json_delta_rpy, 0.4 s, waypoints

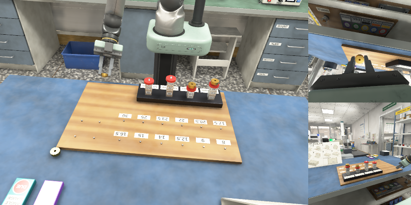R 411 -251 54, 71 -5 -70, -14 97 -22, 27. Base. Camera 1186 -27 579, -76 -2 -65, -6 100 5

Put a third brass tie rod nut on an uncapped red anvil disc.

{"arm": {"position": {"x": 26.5, "y": 36.3, "z": 50.7}, "rotation": {"roll": -30.3, "pitch": 27.1, "yaw": 19.7}, "grip": 0.00}, "base": {"forward": 0.0, "left": 0.1, "turn_left": 0.0}}
